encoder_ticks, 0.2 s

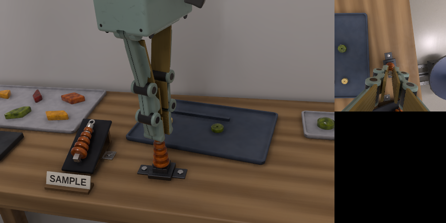R joints 34 36 115 0 28 74, 598 -381 950, 0 0 -100, -95 30 0, 11. Torso joints 158. Camera 129 -532 1256, 83 24 -50, 23 -97 -7
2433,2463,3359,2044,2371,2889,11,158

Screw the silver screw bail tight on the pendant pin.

2433,2463,3359,2046,2372,3125,7,158
